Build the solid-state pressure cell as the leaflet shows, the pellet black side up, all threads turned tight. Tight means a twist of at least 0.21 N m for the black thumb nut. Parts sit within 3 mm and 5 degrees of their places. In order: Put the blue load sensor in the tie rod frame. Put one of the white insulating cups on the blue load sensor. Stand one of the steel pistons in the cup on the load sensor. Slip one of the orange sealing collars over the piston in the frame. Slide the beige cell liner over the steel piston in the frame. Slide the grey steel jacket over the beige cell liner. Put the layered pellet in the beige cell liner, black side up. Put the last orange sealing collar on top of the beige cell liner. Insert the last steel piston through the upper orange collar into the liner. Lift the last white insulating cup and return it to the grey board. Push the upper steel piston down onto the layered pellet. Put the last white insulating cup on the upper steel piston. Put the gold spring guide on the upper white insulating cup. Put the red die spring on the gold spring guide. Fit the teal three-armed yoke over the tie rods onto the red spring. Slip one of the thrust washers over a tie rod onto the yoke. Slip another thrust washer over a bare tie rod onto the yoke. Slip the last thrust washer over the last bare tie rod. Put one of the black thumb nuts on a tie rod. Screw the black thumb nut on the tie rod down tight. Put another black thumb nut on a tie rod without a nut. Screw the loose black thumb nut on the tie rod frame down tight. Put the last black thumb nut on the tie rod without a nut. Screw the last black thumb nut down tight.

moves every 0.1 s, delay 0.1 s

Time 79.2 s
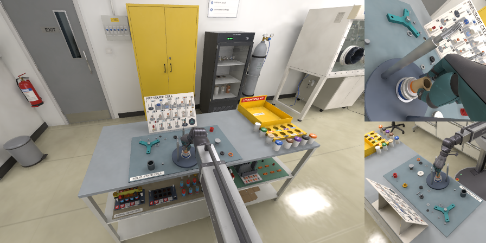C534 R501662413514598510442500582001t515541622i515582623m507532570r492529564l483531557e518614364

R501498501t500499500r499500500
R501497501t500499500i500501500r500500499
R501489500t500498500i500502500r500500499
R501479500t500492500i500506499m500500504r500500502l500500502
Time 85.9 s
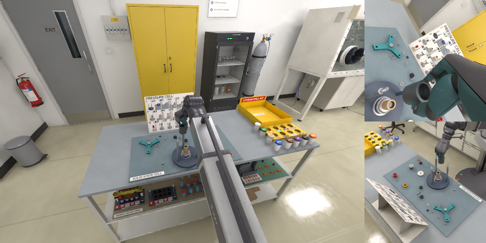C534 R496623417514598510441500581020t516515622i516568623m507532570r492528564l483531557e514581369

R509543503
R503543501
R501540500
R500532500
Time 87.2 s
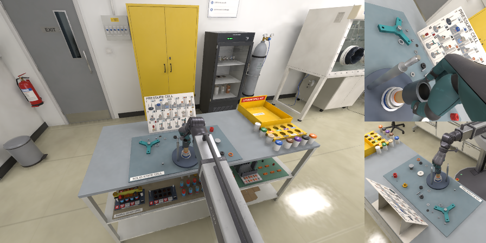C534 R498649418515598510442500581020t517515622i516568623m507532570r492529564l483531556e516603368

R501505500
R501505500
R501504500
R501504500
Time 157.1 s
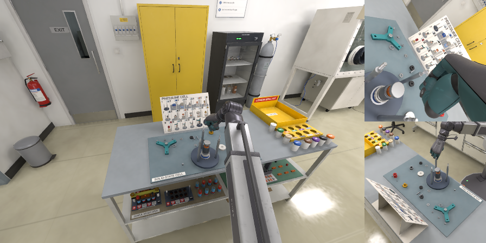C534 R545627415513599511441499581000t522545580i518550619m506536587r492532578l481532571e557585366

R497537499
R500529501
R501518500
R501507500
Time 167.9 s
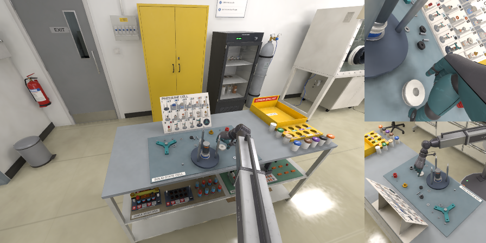C534 R576673438511599513431499573047t515502622i515593622m506536587r492532578l482532570e586623390

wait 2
R500504499t500503500i500497501
R500508499t500504500i500495501
R500510499t500504500
R500509500t500503500i500495501
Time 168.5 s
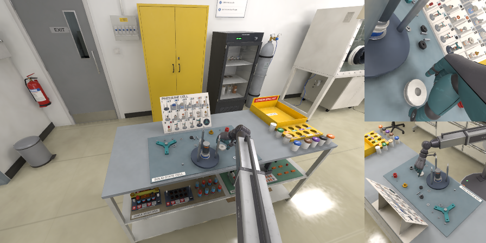C534 R576675438511599513431499573043t515505622i516589622m506536587r492532578l482532570e586625390

R500507500t500502500i500495501
R500505501t500502500
Ri499494500
Rt500502500
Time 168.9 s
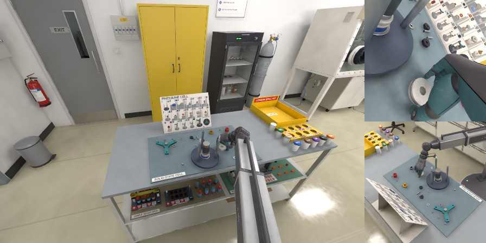C534 R575678438511599513431499573038t515507622i516583623m506536587r492532578l482532570e586627390

Rt500503500
Rt500504500i500495500
Rt500505500i500494500
Rt500506500
Rt500506500i500495500
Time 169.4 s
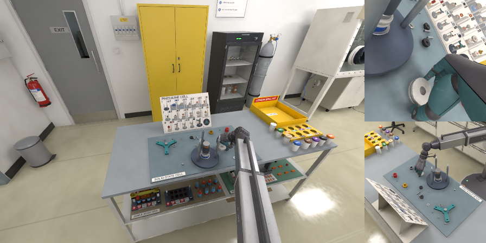C534 R575678438512599512431499573032t515509622i515576623m506536587r492532578l482532570e586627390

Rt500504500i500501500
Rt500506499i500496500m500500499
Rt501510498i501491499m500499496r500499496l501500498
Rt501512498i501486498m500498496l501499496
Rm500498496r500499496l502499496
Rt501512498i502484498m500498496r500499496l502499496
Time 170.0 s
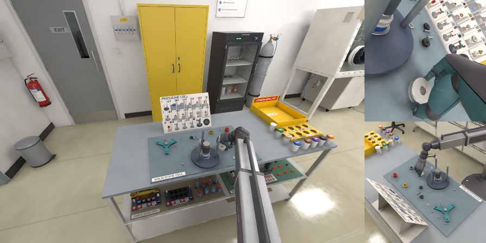C534 R575678438511599513431499573027t515513622i515575623m506535584r492531575l482531567e586627390

R500499500i502486498m501498496r500499496l502500496
R499489499m501499496r500499496l501499496
R498476499m500499496r500499496l501499496
R494464496500501500500t500512498m500499496r500499496l500500496
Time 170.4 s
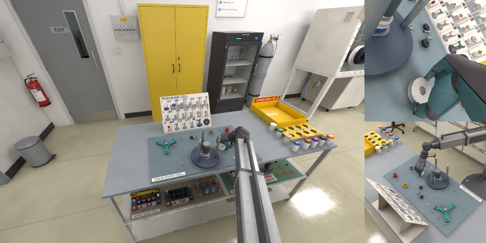C534 R575675437511599513431499573026t515513622i516575623m507533579r492530571l484530562e585623389

R489457492499502500500i501486499m500499496r500499496
R485452490499502500500m500499496r500499496
R483453490500502500500m500499496r500499496l500501498
R482453489500503500500
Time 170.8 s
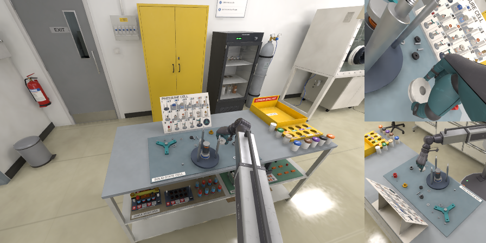C534 R570656434512599512433499574025t515513622i515576623m507532574r492529567l483530559e579606385

R482454489500503500500m500500497r499500497
R481454488500502500500
R479454487500502501500
R476457485500503501500
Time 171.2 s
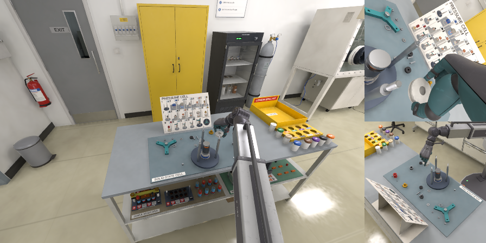C534 R562635428513598512436499577025t515513622i515575623m507532571r492528565l483531557e571589379

R473462483499503500500
R469474480499503500500
R466490479500503500500
R473515484
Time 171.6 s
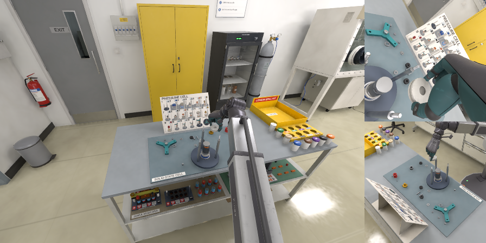C534 R549621420513599511440499580025t515513622i515575623m507532571r492528565l483531557e558580370

R483534491
R494543497
R498542500
R500533501
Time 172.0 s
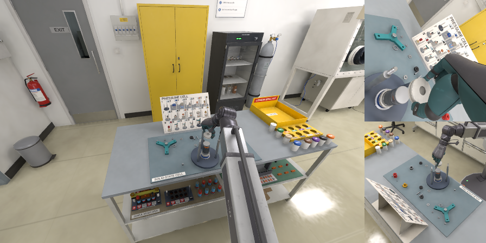C534 R542636416513599511441499581025t515513622i515575623m507532571r492528565l483531557e554594367

R501522500
R501511500500501500500
hold
hold
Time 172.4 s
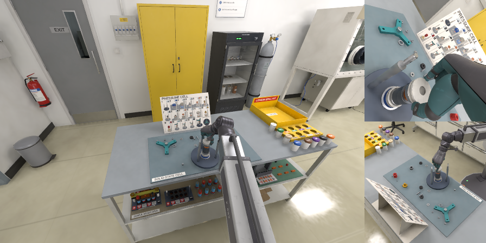C534 R542644416513599511441499581025t515513622i515575623m507532571r492528565l483531557e554599366

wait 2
R501500501
R501502501500500501500
R501504502
R501504502
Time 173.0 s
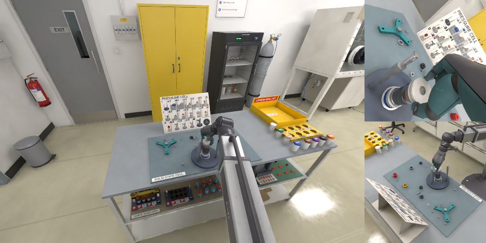C534 R542645416513599511441499581025t515513622i515575623m507532571r492528565l483531557e555599367

R500504501
R500504500
R500504499
R501504499
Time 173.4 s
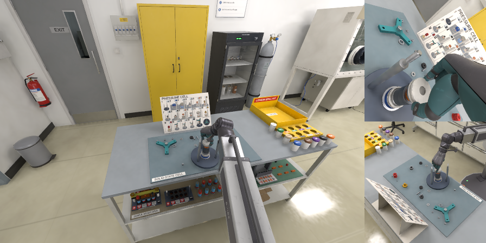C534 R542647416513599511441499581025t515513622i515575623m507532571r492528565l483531557e554601366

R501504500
hold
hold
R501500501
hold
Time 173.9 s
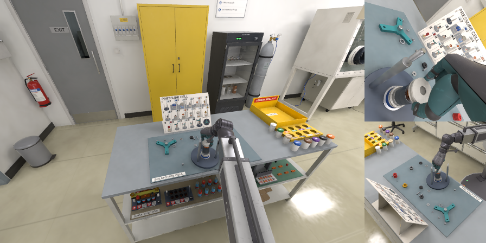C534 R542647416513599511441499581025t515513622i515576623m507532571r492528565l483531557e554601366

hold
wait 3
R500500500t501508499i500490499
Rt500502500i500498500
Rt500499500i500501500r500499500
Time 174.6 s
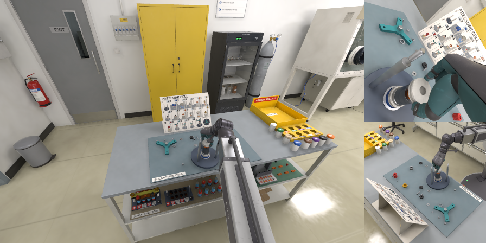C534 R542647416513599511441499581026t515513622i515576623m507532571r492528565l483531557e554601366

R501499501r500500501
R501498501t500499500i500501500r500501500
R501497501t500499500r500500499
R501491500t500496500i500503500r500500499
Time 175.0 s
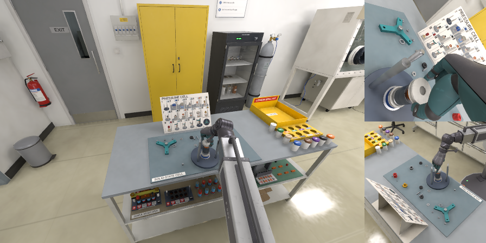C534 R542646416513599511441499581028t514512622i515578623m507532571r492528565l483531557e554601366

R501483500t500494500i500508500m500501506r500500503l500499504
R501471501t500493499i500510499m500502509r500501507l500500504
R501463501t500496499i500507499m500502509r500501506l500501509
R501459500t500499500m499503509l500501505
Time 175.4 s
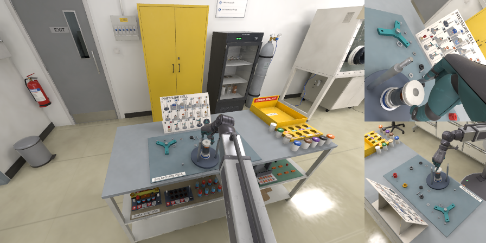C534 R542637416513599511441499581039t515505622i515586623m507533577r492529570l483531560e554591367

R501462500t500502500m499503507r499502505l500501505
R501471501t500503500m500502506r499502505
R501482501m500501503
R501491501r500501503l500501502
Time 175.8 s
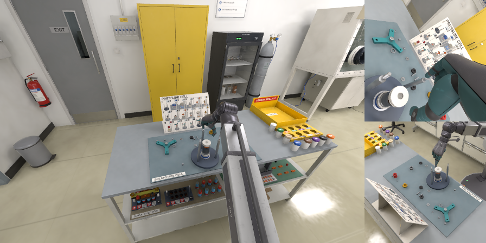C534 R542622416513599511441499581040t515506622i515588622m506536586r491531576l482532566e555580367

Rl500501504
hold
Rl500500503
hold
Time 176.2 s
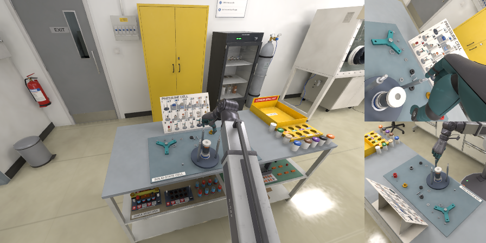C534 R542621416513599511441499581039t515507622i515588622m506536586r491531578l482532570e555579367

B503496500
B507489500
B512481500
R504501502 B517475500
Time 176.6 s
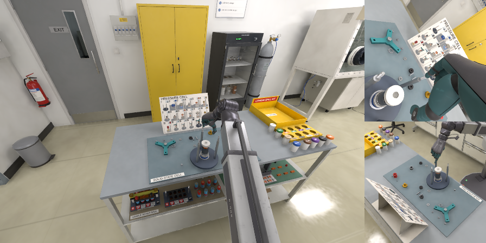C534 R547621419513599511441499581039t515507622i515588622m506536586r491531578l482532570e558579369

B522468500
B525461500
B529455500
B532452499
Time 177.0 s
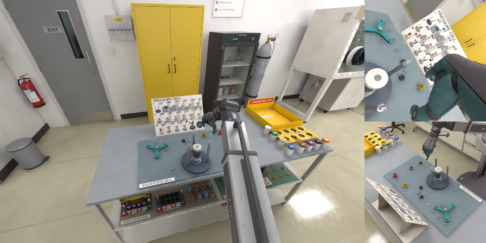C534 R545624417513599511442499581039t515507622i515588622m506536586r491531578l482532570e557583368

B534448499
B536445500
B538442500
B538443500
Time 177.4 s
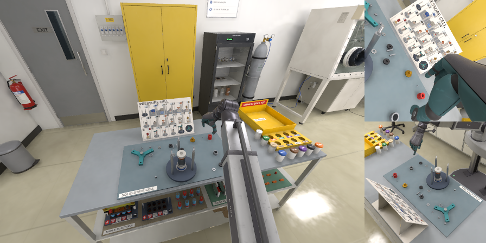C535 R544628415513599511442499581039t515507622i515588622m506536586r491531578l482532570e557587366

B538442500
B537443500
B535446500
B533450500
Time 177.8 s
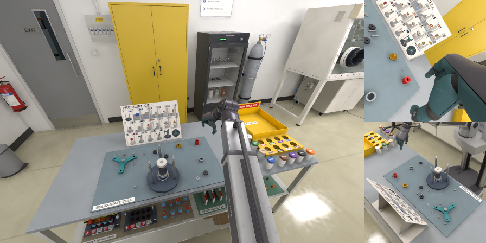C535 R545626415512599511442499581039t515507622i515588622m506536586r491531578l482532570e557585366

B530455500
B527460500
B522466499
B518472499
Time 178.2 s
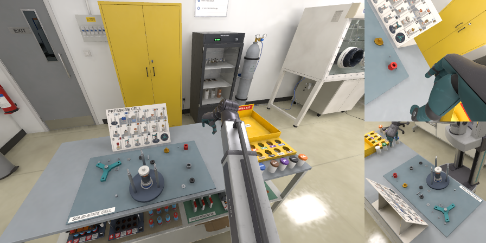C535 R542627416512599510442499581039t515507622i515588622m506536586r491531578l482532570e554585367

B514479500
B509487500
B504494500
hold
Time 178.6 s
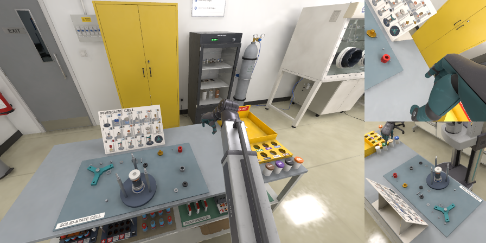C534 R534625412512599510443499582039t515507622i515588622m506536586r491531578l482532570e546583363

hold
hold
hold
R490506502i500492501
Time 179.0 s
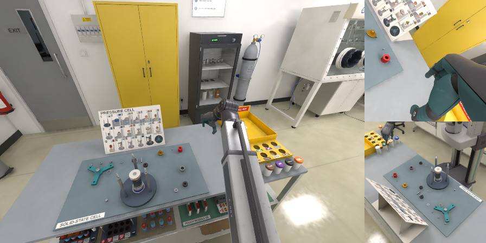C534 R534625412513599510443499582039t515507622i515588622m506536586r491531578l482532570e546583363

R478512503t500503500i500488501
R466518504t500507500
R458522504t500510500i500495500
R454524504
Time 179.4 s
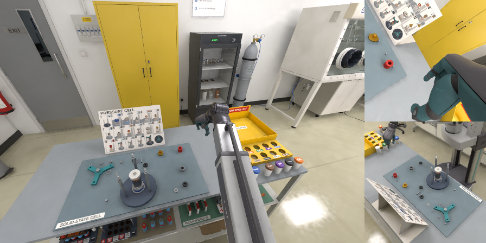C534 R518633414513599510443499582026t515515622i515577623m506536586r491531578l482532570e534589364

R453524505500500500500t500507500i500498500
R453524505t501506500i500497500
R454524505t500498500i500494500r500500499
R453525505500499500500i500498500
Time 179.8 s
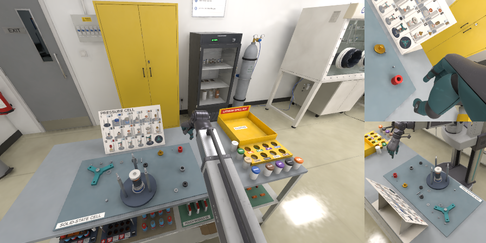C534 R499643416513599510443499582020t515520622i515574623m506536586r491531578l482532570e517598367

R454524505t500498500
R453524505t501504500
R454524504i500496500
R455525504500500500500t500501500i499500500
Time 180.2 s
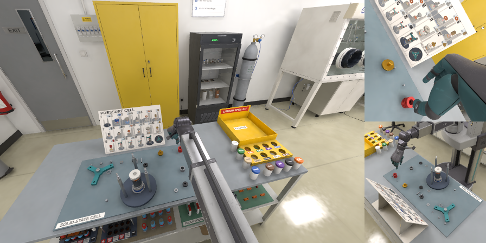C534 R479653418514599510442500582019t515520622i515572623m506536586r491532578l482532570e499607370

R455525505t500501500
R460527504t500501500i500502500
R467529503i500502500
R481525502
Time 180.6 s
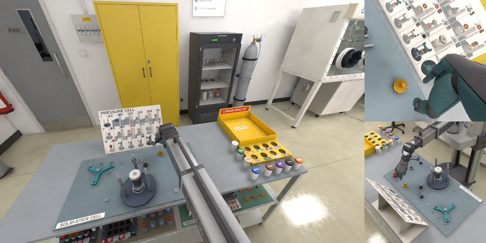C534 R461666420515598510442500582018t515521622i515572623m506536586r491532578l482532570e484617372

R493521501i500501500
R499512500
hold
R501499501
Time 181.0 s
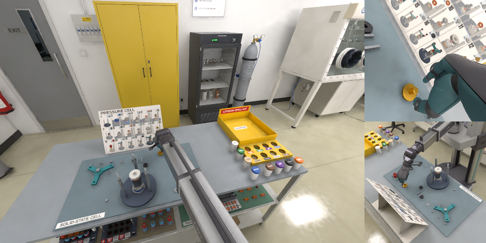C534 R459671420514598510442500582018t515521622i515573623m506536586r491532578l482532570e482622372

R501499501
hold
hold
hold
R501499500
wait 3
R501505500t500503500i500494500
R501511499t499505500i500492499
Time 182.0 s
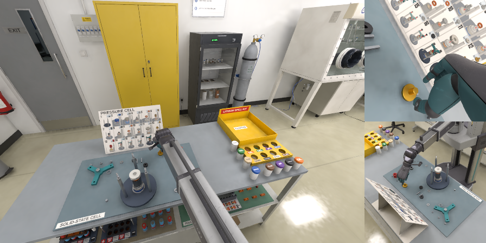C534 R459671420514598510442500582018t515521622i515573623m506536586r491532578l482532570e482622372

R501513499
R501512500t500504500i501495499
R501509500t500504500i500499500
R501506500t500504500i500501501
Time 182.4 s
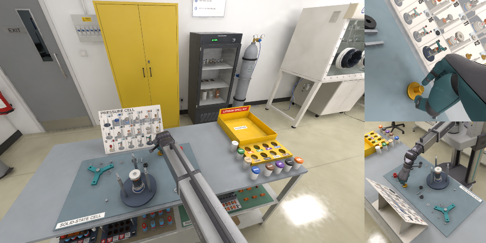C534 R459677420514598510442500582008t515527622i516564622m506536586r491532578l482532570e482626372

Rt500504500
R501501501t500505500i500499500
Rt500505500i500497500
Rt500505500i500495499
